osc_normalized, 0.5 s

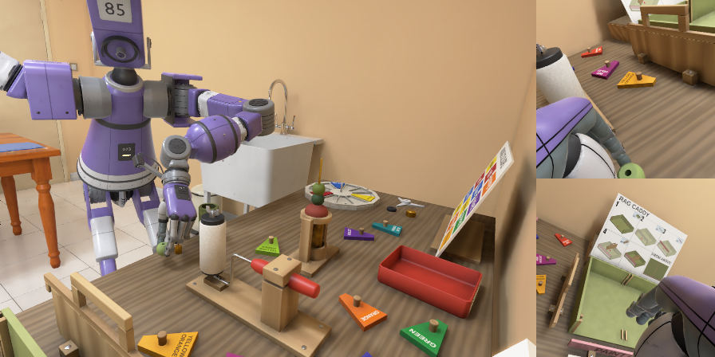R 486 -317 1144, 0 0 -100, 100 0 0, 96, tips 15 -12 123, 21 106 124, 4 106 125, -13 107 122. L 536 -18 807, 3 -31 -95, -100 -9 0, 14, tips 15 -26 124, 15 -66 126, 7 -43 71, -10 -40 62. Base. Camera 1154 -179 1144, -79 54 -27, 55 83 5

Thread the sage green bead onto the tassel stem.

[0.000, 0.000, 0.000, 0.000, 0.000, 0.000, -1.00, 0.000, 0.000, 0.000, 0.000, 0.000, 0.000, 0.000, 0.000, 0.000, 0.000, 0.000, 0.000, 0.211, 0.436, 0.493, 0.000, 0.000, 0.000, 1.00, 0.000, 0.000, 0.000, 0.000, 0.000, 0.000, 0.000, 0.000, -0.006, 0.000, 0.000, 0.000, 0.000, 0.000, 0.000]
